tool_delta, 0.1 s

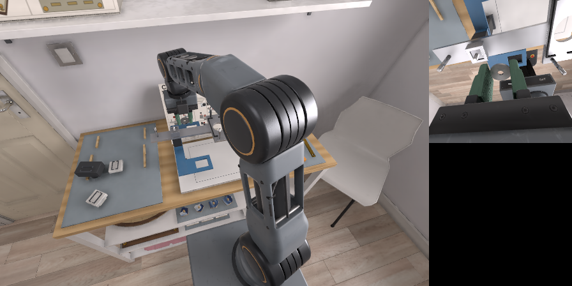R -103 422 466, 1 100 0, 97 -1 24, 29. Base. Head -15 50. Camera 737, 0 77 64, 100 0 0

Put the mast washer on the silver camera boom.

R508468509501500500472 E500500
